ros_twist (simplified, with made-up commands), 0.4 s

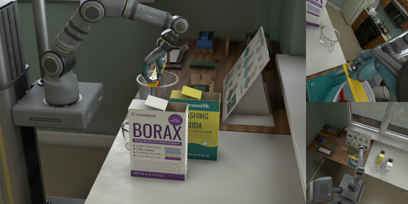R 416 2 173, -1 0 -100, -87 -50 1, 20, tips 14 21 104, 19 58 105, 3 50 104. Base. Camera 681 -1574 821, -15 89 -42, 99 16 -1

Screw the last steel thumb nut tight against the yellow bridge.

twist: {linear: {x: 0.001, y: -0.001, z: 0.000}, angular: {x: 0.00, y: 0.00, z: 0.00}}
gripper: {position: 0.032}
thumb: {thumb_x: -0.001, thumb_y: -0.019, thumb_z: 0.000}
index: {index_x: 0.003, index_y: 0.019, index_z: 0.000}
middle: {middle_x: -0.001, middle_y: 0.026, middle_z: 0.003}
cmd_vel: {linear: {x: 0.000, y: 0.000}, angular: {z: 0.000}}
